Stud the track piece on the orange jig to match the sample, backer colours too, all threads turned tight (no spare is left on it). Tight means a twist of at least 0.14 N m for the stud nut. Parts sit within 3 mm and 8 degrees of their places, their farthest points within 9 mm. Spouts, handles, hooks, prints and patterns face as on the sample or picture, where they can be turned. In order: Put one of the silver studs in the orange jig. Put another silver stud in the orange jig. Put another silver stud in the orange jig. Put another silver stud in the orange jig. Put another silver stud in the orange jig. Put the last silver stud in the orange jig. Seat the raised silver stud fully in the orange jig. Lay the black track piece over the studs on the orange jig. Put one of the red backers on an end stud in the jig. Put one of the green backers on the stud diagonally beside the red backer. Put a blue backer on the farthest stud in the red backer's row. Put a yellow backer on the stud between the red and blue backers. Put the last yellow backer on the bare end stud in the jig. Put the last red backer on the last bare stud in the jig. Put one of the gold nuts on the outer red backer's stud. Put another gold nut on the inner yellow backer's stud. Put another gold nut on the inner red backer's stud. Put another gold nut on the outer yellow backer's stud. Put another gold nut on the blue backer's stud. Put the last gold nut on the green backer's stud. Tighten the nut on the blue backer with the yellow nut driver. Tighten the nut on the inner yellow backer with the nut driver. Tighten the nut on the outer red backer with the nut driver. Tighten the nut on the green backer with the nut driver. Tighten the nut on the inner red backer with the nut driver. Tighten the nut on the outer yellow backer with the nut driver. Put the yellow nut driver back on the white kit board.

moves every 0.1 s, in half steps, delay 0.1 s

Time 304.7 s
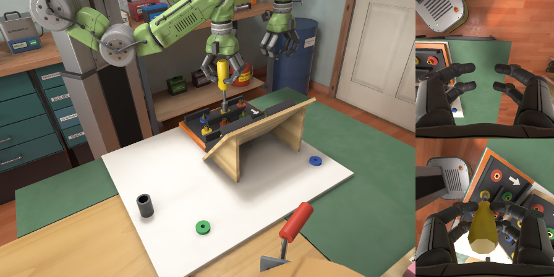C536 R502595454500600500589500454018t519482630i518516631m482516630r482483631e430559447 L552593489500600500586500551030t518523631i518477631m482478630r482523631e481542519

R496498501499424498500t500498500i500503500r500497500
R497498500500404500500i500503500m500503500
R497498500500394500500
R497498500500390500500
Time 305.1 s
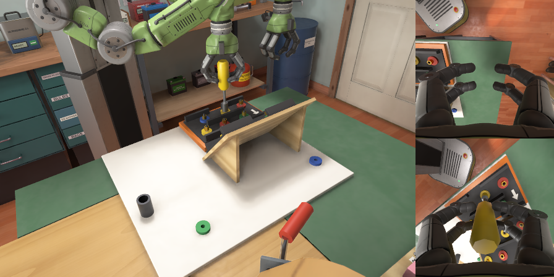C536 R502595454500600500600500503025t519479630i518520631m482519630r482479631e429557447 L552593489500600500586500551030t518523631i518477631m482478630r482523631e481542519

R497500500500388500500
R497500500500388500500
R497500500500386500500
R498498501500386500500
